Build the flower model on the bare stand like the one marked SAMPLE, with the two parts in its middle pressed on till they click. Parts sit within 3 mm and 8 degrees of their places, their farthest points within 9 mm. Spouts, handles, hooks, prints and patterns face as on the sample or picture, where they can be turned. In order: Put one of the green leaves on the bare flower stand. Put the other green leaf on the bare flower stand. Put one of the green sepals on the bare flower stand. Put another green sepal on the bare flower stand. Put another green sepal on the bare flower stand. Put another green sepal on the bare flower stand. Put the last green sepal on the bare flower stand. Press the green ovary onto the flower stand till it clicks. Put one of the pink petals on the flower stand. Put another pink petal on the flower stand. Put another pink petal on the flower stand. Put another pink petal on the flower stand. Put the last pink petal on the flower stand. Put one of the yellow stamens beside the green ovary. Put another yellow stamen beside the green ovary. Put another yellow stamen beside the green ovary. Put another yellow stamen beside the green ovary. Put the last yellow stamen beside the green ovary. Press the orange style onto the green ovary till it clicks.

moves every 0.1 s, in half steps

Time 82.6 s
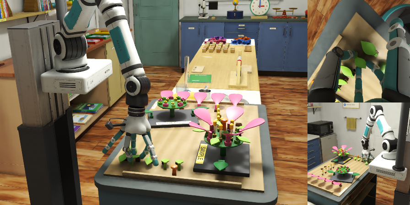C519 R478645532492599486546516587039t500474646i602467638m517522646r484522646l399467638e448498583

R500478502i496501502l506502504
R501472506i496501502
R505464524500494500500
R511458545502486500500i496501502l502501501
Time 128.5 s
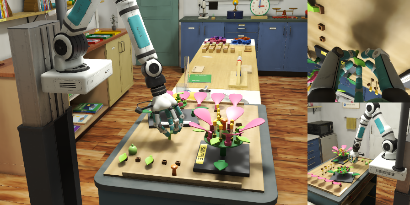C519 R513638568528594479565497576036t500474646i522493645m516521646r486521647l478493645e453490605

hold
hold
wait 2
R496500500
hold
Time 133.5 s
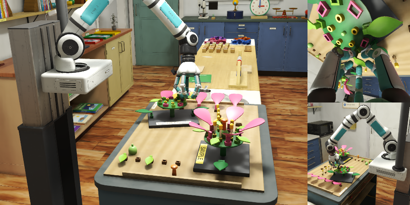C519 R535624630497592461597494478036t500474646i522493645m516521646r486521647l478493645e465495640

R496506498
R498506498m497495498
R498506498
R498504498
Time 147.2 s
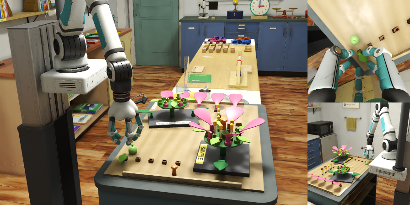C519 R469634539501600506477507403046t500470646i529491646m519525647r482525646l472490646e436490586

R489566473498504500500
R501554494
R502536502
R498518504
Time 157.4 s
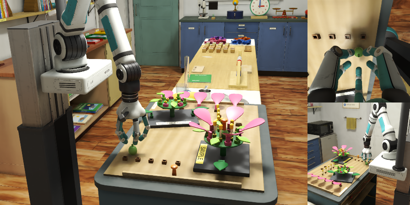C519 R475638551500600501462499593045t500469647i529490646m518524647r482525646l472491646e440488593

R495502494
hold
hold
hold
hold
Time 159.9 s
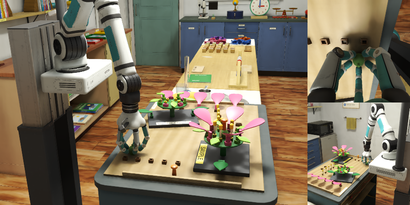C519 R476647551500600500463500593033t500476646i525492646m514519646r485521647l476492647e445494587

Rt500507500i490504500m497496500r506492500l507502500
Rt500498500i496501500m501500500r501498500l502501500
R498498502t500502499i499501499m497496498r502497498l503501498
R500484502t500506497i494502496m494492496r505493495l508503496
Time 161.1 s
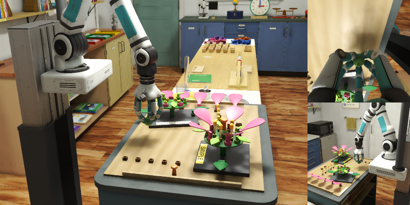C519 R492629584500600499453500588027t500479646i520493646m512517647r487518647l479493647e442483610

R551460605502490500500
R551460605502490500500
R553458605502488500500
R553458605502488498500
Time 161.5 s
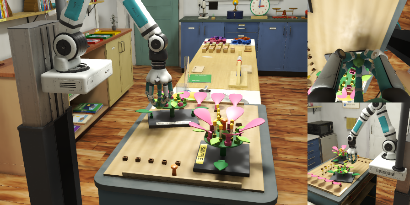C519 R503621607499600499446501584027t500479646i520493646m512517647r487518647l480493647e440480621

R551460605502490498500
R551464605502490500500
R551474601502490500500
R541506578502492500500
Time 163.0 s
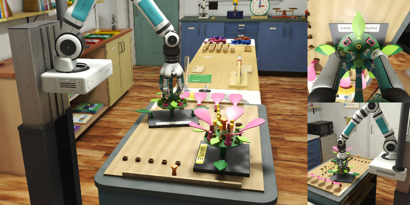C519 R517623634500600500438500578027t500479646i520493646m512517647r487518647l480493647e450484631

R498496496
hold
R498498498
hold
R498506500
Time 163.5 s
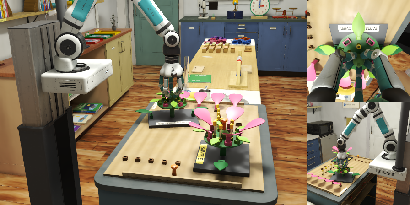C519 R517623634500600500438500578027t500479646i520493646m512517647r487518647l480493647e449484631

R498510500498500500500i490504496r507489494l513503494
R498512498
R498512498
R498510498
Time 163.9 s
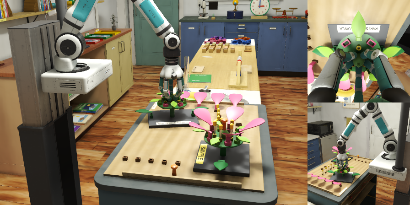C519 R517626634499600499438501578027t500479647i520493646m512517647r487518647l480493647e452485632

R498506498
hold
hold
R498506500t500517491i480507488m486481487r513481487l522508487
R498512500t500526483i468511476m479471475r521471475l534512475
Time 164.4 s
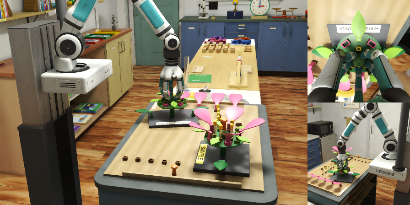C519 R517626634500600499438501578026t500479646i520493646m512517646r487517646l480493647e452485632

R496518498t500530480i464512470m476468469r523468469l538513469
R496524498t500529480m475467468r523467469l538513469
R496526500i464512470m476467468r524467469l538513468
R498530500
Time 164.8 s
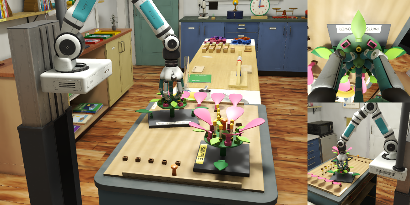C519 R517627634500600499438501578025t500480646i519493645m512517646r488517646l481493646e453486632

hold
hold
R496522500
R496514500
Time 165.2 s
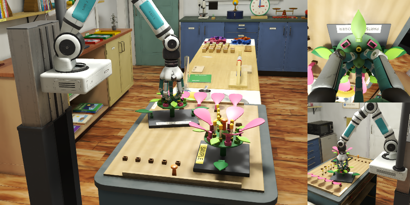C519 R517627634500600499438501578025t500480645i519493645m512516646r488517646l481494646e453486631

R496506500
R496500500
hold
hold
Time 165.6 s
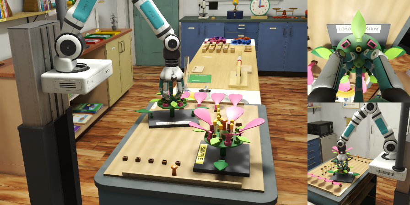C519 R517627634500600499438501578025t500480646i519493645m512516646r488517646l481493646e452486632

R498498500
hold
R498496500
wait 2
R496498500t500516492i479507488m486481487r513481487l522507487
Rt500501500i499500500m500499500r500499500l501500500
R498500500t500499500i501500500m500501500r500501500l499500500
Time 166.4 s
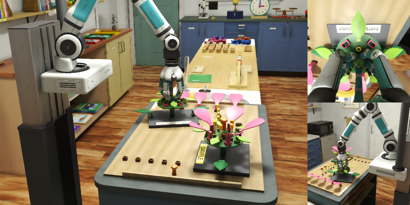C519 R517627634500600499438501578026t500479646i520493646m513517646r487517646l480493646e452485632

hold
Rt500500499m500500499r500500499
R496498498t500500499i500500499m500500499r500500499l500500499
R496484500t500496499i504499499m502504499r497504499l495499499
R498468500t500492500i508498500m504507500r495507500l492498500
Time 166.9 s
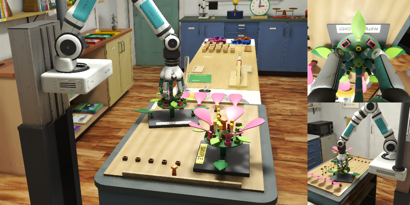C519 R517626634499600499438501578031t500476646i522492646m514519646r486519646l478492646e452485632

R499450506t500492500r495506500l492498500
R502444520502506502500t500495501i505499501m503504501r497503501l495499501
R518458556509530505500
R534480593515554506500
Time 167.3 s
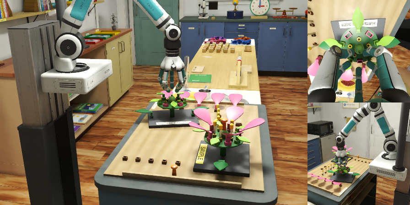C519 R519616640498600501446498584046t500469646i529491646m518525646r482525646l471491646e447483633

R542500612519570508500
R545510616523576506500
R544520610522576502500
R537526599522570500500
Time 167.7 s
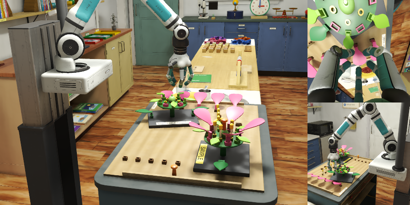C519 R528618665499599517497483599046t500469647i529491646m518525647r482525646l470491646e455487639

R526530570518552498500
R514530539512534497500
R505518513
R500506502502504498500
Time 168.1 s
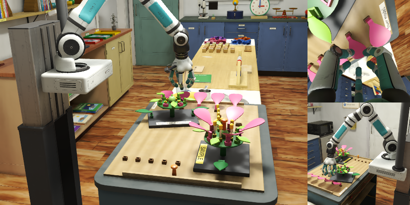C519 R533624676505597524523475594046t500469647i529491646m518525647r482525646l470491646e459491642

hold
hold
R498514500t500498500i502499500m501502500r499502500l498499500
R498532502t500495500i506498500m503505500r497505500l495498500
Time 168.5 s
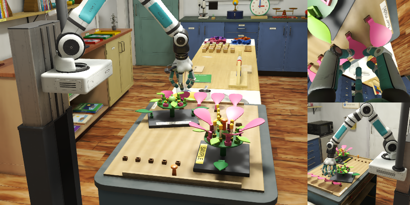C519 R533625676506597524523475594046t500469647i529491646m518525647r482525646l470491646e460491643

R499542506t500491500i509497500m505507500r495507500l492497500
R501544506500502500500t500489500i511497500m506509500r494509500l490497500
R499538506t500490500i510497500m506508500r494509500l490497500
R498528504
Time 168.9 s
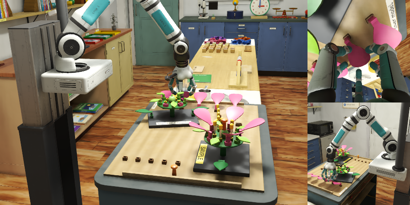C519 R533634678506597524524475594068t500457647i540487646m524534647r476534646l461487647e465496645

R498514502
hold
Rm501501500
hold
Rt500502500i499500500m499498500r500499500l502500500
Rt500505500i495501500m497495500r503496500l505501500
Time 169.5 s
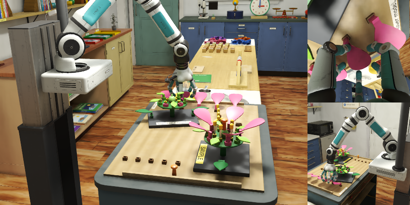C519 R533636678506597524524475594075t500455647i543486646m527537647r473537646l457486647e467497645

R498500500500498500500t500509500i492502500m495493500r505493500l508502500
Rt500505500i494502500m497496500r505492500l505502500
Rt500505500i496502500m497496500r502496500l505502500
Rt500501500i499501500m499499500r500499500l501501500
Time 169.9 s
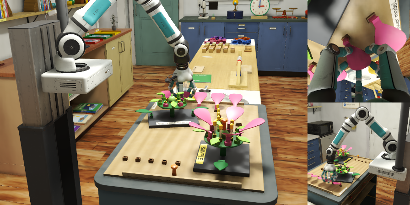C519 R533637679505597524523475594060t500463647i537488646m523531647r477531647l463488647e467498646

Rt500502499i497501499m498497499r501498499l503501499
R498494498
R498490498i498501499
R498486498
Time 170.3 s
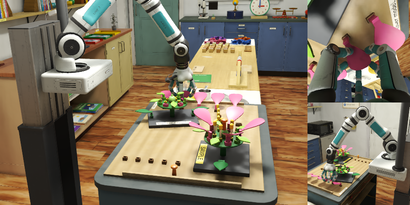C519 R533636679506597524523475594058t500464646i536488646m522530646r478530646l464488646e466497645

R498482498
R498476500
R498466500
R496442500502496500500
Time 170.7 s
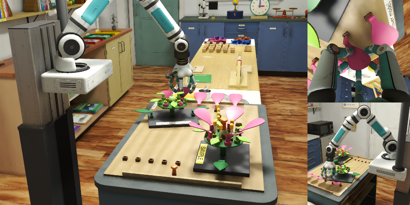C519 R533630679505597524523475594058t500464646i536488646m522530646r478530646l464488646e464495645

R494416497502490500500
R480396484500476500500
R464390468502458500500
R440420446502438500500
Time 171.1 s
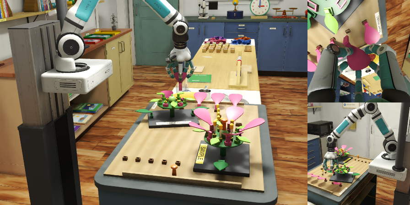C519 R528608674500596526500474596058t500464646i536488646m522530646r478530646l464488646e452486640

R420456426502422500500
R408476415502410502500
R402478412502406504500
R400480410502404504500
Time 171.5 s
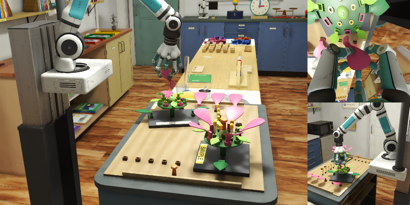C519 R508603656483596522441472576058t500464646i536488646m522530646r478530646l464488646e441480633

R400484410502404504500
R417508424502414504500
R442538444500428504500
R468550467500452504500
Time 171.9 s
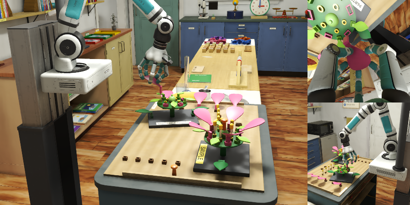C519 R493607642471595510410470531058t500464646i536488646m522530646r478530646l464488646e435478631

R488542485500476502500
R495524494
hold
hold
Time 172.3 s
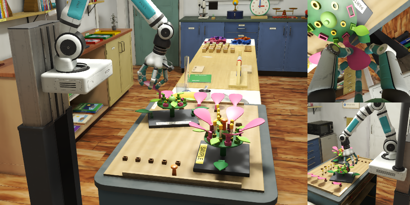C519 R492611641470595509408469525058t500464646i536488646m522530646r478530646l464488646e439479631

hold
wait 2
R498500498500498500500
R496502498498496500500
R496506500500496498500
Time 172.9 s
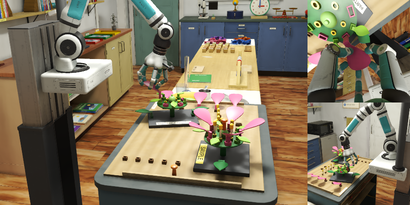C519 R492611641470595508408469524058t500464646i536488646m522530646r478530646l464488646e439479631

R496510500500498498500
hold
R498502498
hold
hold
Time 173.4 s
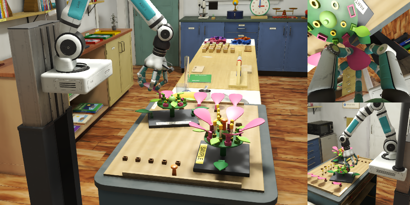C519 R492613641471595507408470523058t500464646i536488646m522530646r477530646l464488646e440480632

hold
R498504498
R498512498
R498514498
R498510498
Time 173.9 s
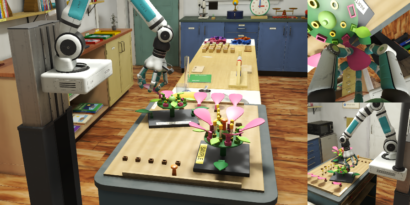C519 R492615641471595507408470523058t500465645i536489646m522530646r477531646l464488646e442480632

R498506498
hold
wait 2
R498502498t500499501i499500500m499499500r501499500l501500500
Rt500495501i502499500m501502500r499502500l498499500
